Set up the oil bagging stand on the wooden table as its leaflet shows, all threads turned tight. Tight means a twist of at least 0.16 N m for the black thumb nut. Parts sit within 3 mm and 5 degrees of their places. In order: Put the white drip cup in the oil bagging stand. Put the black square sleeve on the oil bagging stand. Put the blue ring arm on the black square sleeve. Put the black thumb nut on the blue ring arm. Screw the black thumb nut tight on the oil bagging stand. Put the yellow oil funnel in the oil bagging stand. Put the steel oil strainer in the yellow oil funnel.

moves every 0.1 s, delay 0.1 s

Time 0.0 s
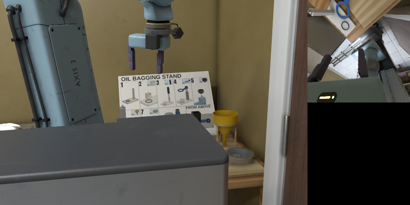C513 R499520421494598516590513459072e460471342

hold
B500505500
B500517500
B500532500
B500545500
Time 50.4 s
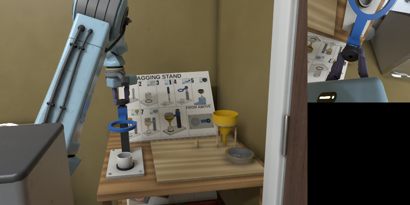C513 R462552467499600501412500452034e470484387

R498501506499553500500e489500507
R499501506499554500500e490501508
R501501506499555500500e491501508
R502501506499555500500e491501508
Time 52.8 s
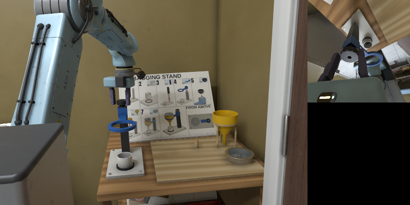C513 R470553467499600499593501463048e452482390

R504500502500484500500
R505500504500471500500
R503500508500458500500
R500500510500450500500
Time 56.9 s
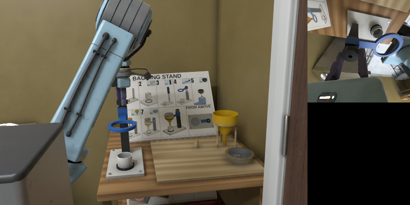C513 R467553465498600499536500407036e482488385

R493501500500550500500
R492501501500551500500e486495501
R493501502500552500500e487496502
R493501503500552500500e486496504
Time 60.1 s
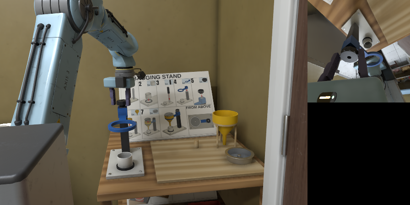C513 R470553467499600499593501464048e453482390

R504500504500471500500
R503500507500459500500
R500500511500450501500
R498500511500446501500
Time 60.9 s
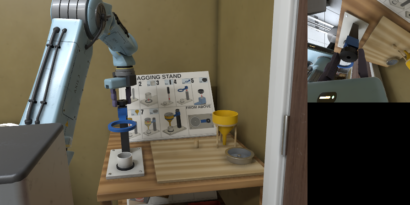C513 R470553473500600498566501575048e459485394

R490500504500444500500
R489500501500444500500
R489500499500444500500e507500496
R490500497500445501500e509499495
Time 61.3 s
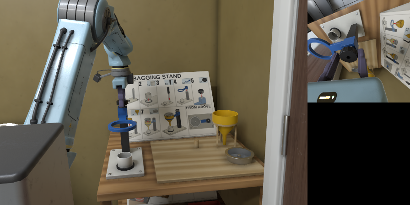C513 R466553474501600499488501599048e461486395

R490500495500444501500e508498493
R491500492500444500500e507498491
R493499491501444500500
R496499490500445500500
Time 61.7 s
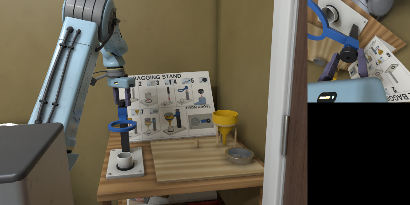C513 R461553472501600500413501549048e465485391

R498500490500445500500
R500501490500447501500
R502500490500447501500e513499491
R503500491500447500500e514500491
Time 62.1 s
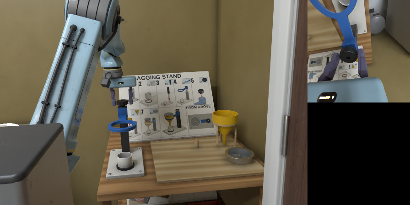C513 R461553467499600500404499471048e469484387

R505500492500447500500e514501492
R507500493500450500500e514502493
R509500494500449500500e515503494
R509500496500450501500e516505496
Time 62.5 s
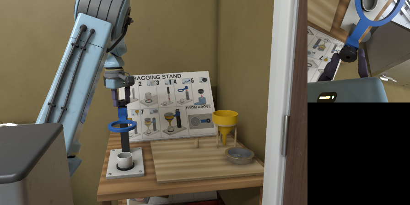C513 R463553464499600500453500412048e475485384

R509500498500449501500e517507498
R510500500500449500500e518508500
R508500502500453500500
R506500504500463500500
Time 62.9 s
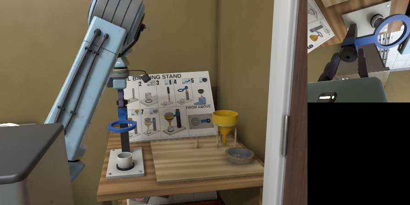C513 R467553463499600499526500404048e483488384

R503500505500474500479
R501500503500488500500
hold
hold
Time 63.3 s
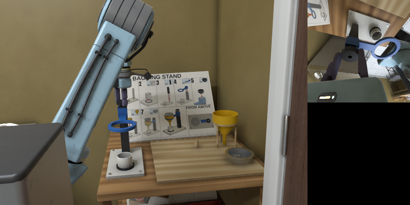C513 R468553465499600499555500417037e484489385

hold
hold
hold
hold
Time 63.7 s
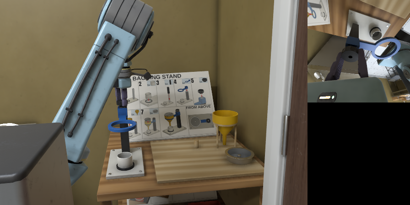C513 R468553465499600499555500417035e484489385

R499500498500510500500
R497500498500522500500
R495500498500535500500
R493500498500545500500
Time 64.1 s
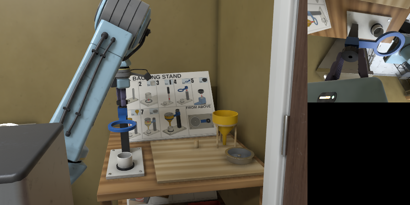C513 R467553465498600499536500407035e483489385

R492500499500551500500e486493499
R492500501500552500500e487495500
R492500502500553500500e485495502
R493500503500553500500e484495503
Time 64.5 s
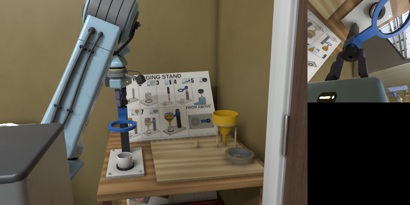C513 R464553465499600500455500411035e475485385

R494500504500552500500e485496504
R495500505500552500500e486498506
R496501506500553500500e487499507
R498501507500553499500e488500507
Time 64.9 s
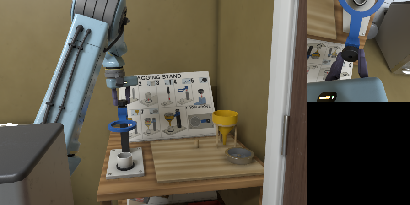C513 R462553467499600501409500459035e471484387

R499501507499554499500e489500508
R501501507499555500500e490501508
R503501507500555500500e491501508
R504501506500555500500e492502507
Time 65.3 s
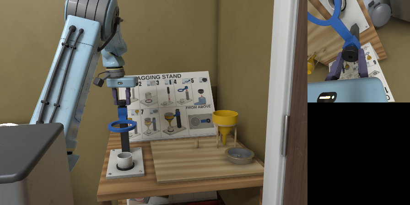C513 R462553471500600500411500546035e465485391

R506501506500555500500e492501507
R507501504499554499500e492501506
R508501503499554499490e493501505
R509501502499555499500e493501504
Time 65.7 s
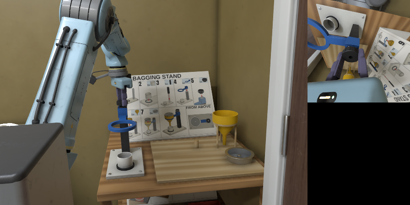C513 R465553473500600499472501596034e462485393

R509501500499555499500e493500503
R509501498499554499500e494500502
R508501496499554499500
R508501495499554499500
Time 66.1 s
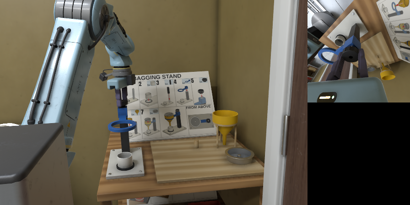C513 R468553473500600499551501586034e459485393

R507501493499555500500
R505501492499554500500
R504501491498554500500
R502501490498554500500
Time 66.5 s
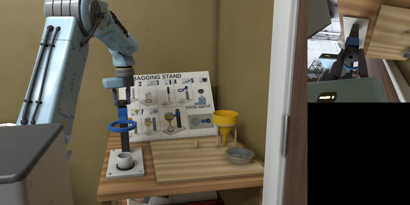C513 R470553470499600499595501531034e456483392

R501501491498549500500e494496495
R500501492499538500500e497497496
R500501494499523500514
R501501496499510500500
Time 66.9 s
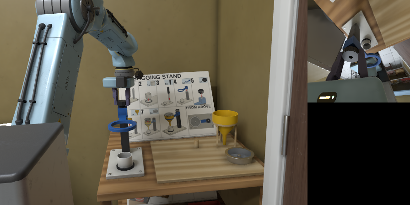C513 R470553468499600500595501468034e453482390

hold
hold
R500500501499495500500
R503500502500485500500
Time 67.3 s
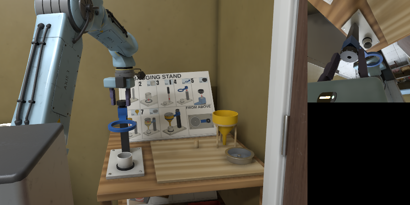C513 R470553467499600499593501464048e453482390

R505500505500471501500
R503500507500458501500
R500501510500450500500
R497500510500446500500
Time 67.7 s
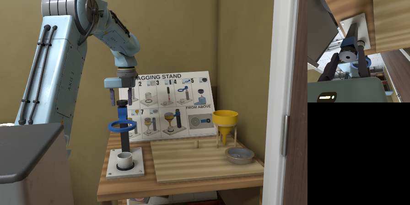C513 R471553470499600498597501523048e456483393

R496500510500445500500
R494500509500444501500e511505505
R492500507500444501500e511504503
R491500505500444500500e509503502
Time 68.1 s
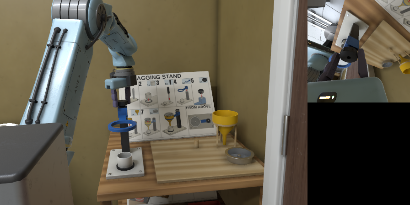C513 R469553473500600498549502587048e460485395

R489500504500444500500
R489500502500444501500
R490500499500445501500
R490500497500445500500
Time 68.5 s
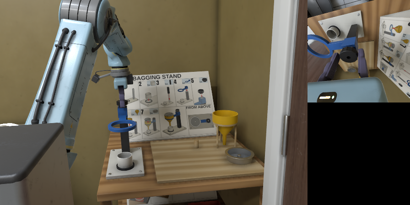C513 R465553474500600499478501598048e462486395

R490499495501444500500
R491500493500444500500e509498491
R494500491500445500500
R496500490500446501500
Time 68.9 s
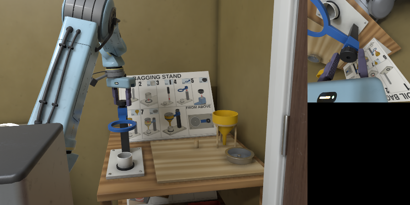C513 R461553472501600500413501549048e464485392

R497499489500446501500
R500500490500446500500
R502500490500446500500e513499491
R503500491500447500500e515500491
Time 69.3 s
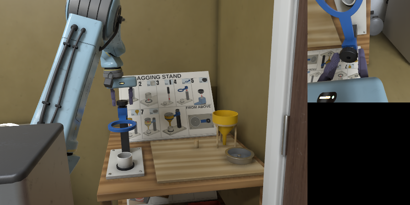C513 R461553467500600500408500461048e469484387

R506500492500448500500e514501492
R507500493500449501500e514502493
R508500494500449501500e515504494
R509500496500448500500e516505496
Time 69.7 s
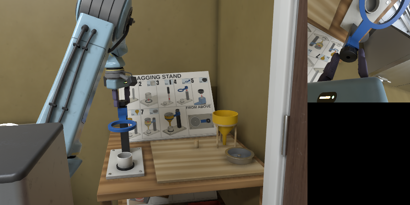C513 R463553464499600500453499412048e474484385

R509500498500450500500e517507498
R510500500500450500500
R509500501500453500500
R506500504500462501500
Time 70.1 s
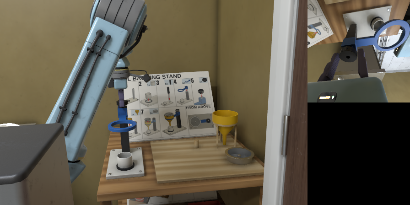C513 R467553463499600499526500404048e481487384

R502500505500475501479
R501500504500488500500
hold
hold
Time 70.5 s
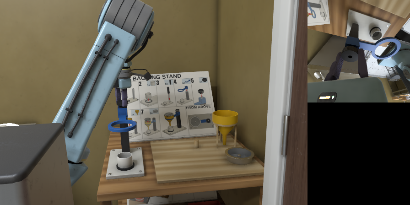C513 R468553465498600499555500417036e484490385

hold
hold
hold
hold
R499500498500511500500
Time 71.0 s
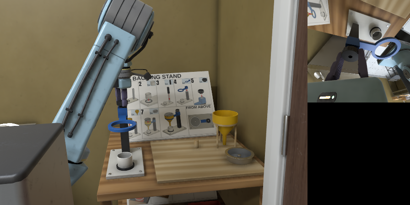C513 R468553465498600499555500417035e484490385

R497500498500523500500
R495501498500536500500e491494498
R493501498500546500500e488493498
R492501499500550500500e485493499
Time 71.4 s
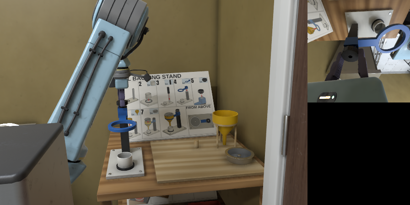C513 R466553464498600500509500400035e480487385

R492501501500550500500e484494501
R493501502500552500500e484494502
R493501503499553500500e485495504
R494501504499553500500e485497505
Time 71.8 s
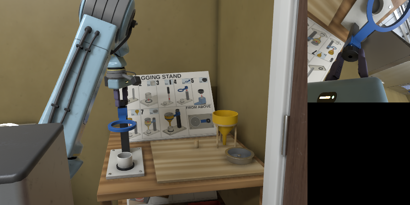C513 R463553465499600501446500416035e475485385

R495501505500553500500e486498506
R497501506499552500500e488499507
R498501505499543500500e491500506
R499501504500532500500
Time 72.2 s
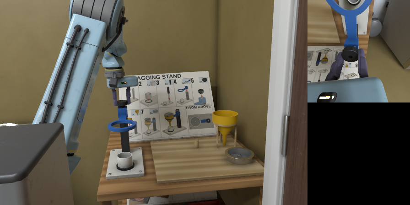C513 R462553468500600501402500483035e469484388

R499501503500522500500
R499501502500517500490
R499501502500515500500
R499501502500514500500
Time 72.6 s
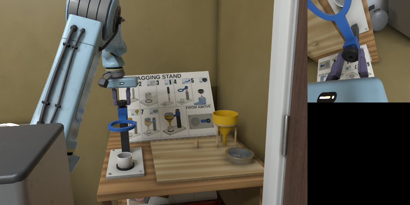C513 R462553470500600501401500511034e467484389

R499501502500514500500
R499501502500514500500
R500501502500514500500
R500501502499514500500
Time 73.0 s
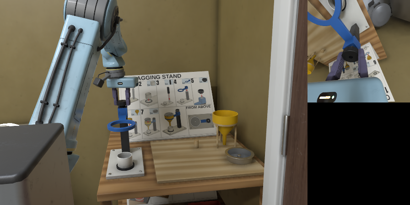C513 R462553470500600501405500531034e466484390

R500501502499514500500
R500501502500514500500
R500501502500514500500
R500501502500514500500
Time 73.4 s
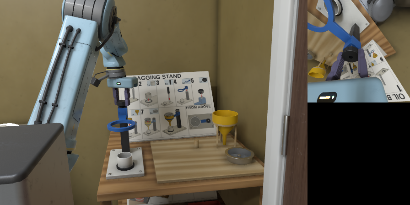C513 R462553471500600500414500550034e465484391

R501501502500514500500
R501501502500514500500
R501501502500514500500
R501501502500514500500
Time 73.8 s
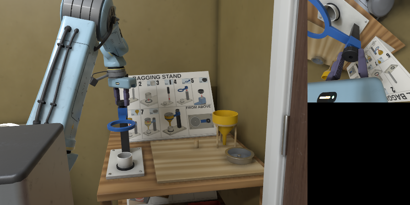C513 R463553472500600500424500565034e464485391

R501501502500511500500e502501502
R500501501500507500500
R500501501500505500500
R500501501500505500500
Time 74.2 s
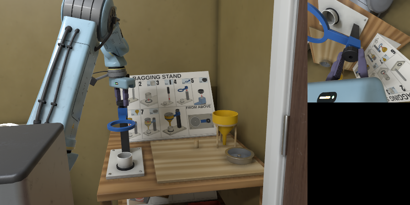C513 R463553472500600500434500575034e464485392

R500501501500506500500
R500501501500506500500
R500501501500505500500
R500501501500505500500
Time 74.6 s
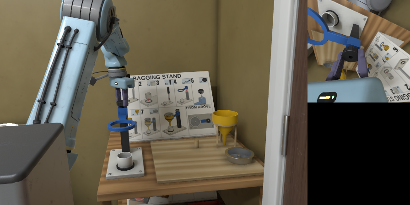C513 R463553472500600500439500579034e464485392

R500500500500500500500
hold
hold
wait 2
R500500500500499500514
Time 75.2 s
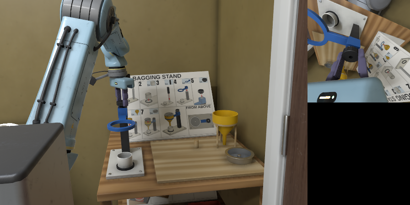C513 R463553472500600500440500580034e463485392

hold
R500500500
hold
hold
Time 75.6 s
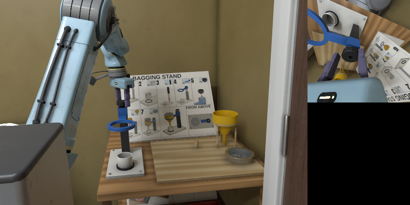C513 R463553472500600500439500579048e463485392

hold
R499492501
R500483502500499500500
R506478501499493501500
R513479499498487502500
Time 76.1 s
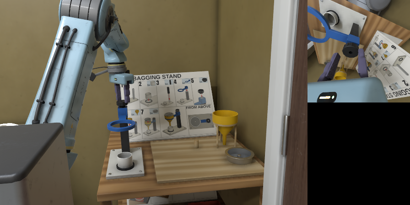C513 R463549473500600500438500578048e463484392

R520483498497481503500
R526487497497476503500
R533493496495471503500e521510505
R539498494494467503500e526513508
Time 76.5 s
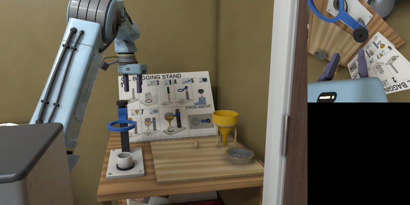C513 R475541471497600494413500550048e470487393

R542502495494465502500e524515509
R543503495493464501500e520515510
R543505494493464501500
R546506494493464500500
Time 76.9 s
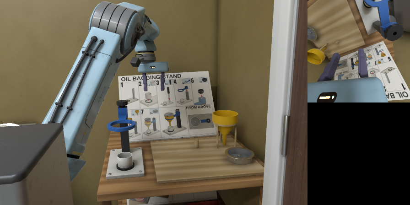C513 R494543469500598483400500499048e479493397

R547507494493463499473
R550508495492460497500
R552509495493459496500
R554508495493457495500
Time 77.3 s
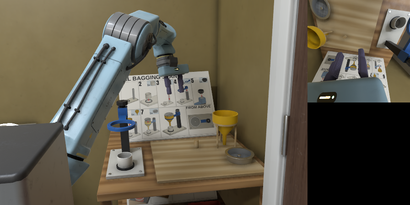C513 R515546467516596477417500444025e485498400

R554508496494457494500e517505492
R554509497495457493500e520503486
R553509497497458493500
R550509499498460493500
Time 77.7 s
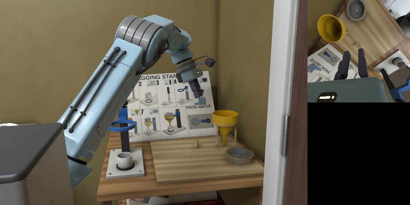C513 R539550465537592486467499406021e493500395

R545510500500463493500
R540510500501467493500
R532510500501472494500
R525511501501477496500e519505481
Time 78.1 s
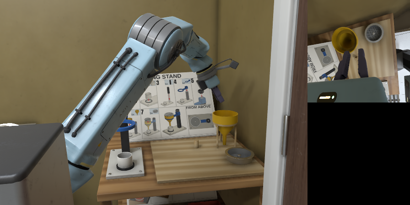C513 R557554465548588506515499401021e501501386

R519512501502483497500e517507485
R512512501502491498500e511506491
R505510502501496499500
R502505501
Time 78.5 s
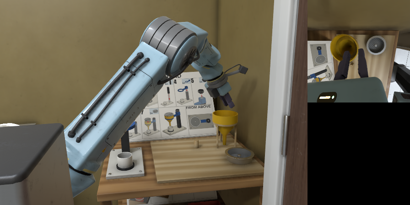C513 R562559465548586516531500405021e506503382

hold
hold
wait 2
R502510501
R504520502
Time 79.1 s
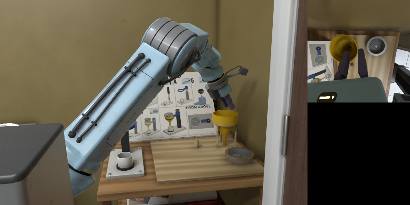C513 R563560465548586516531500405021e506503382

R505526503
R504525503
R502520504500501501500
R501513504
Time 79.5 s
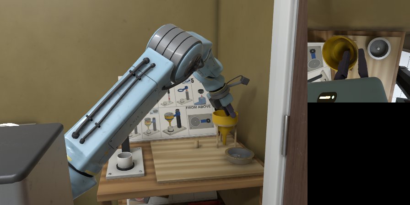C513 R565571466548586516531500405021e509508385

R500506503500500500500
hold
hold
R500500500500500500479
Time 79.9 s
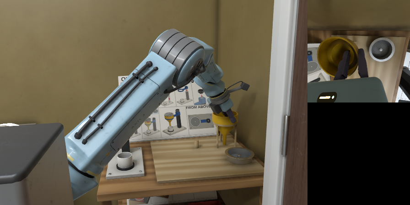C513 R565573467548586515531500405021e510509386

hold
hold
hold
hold
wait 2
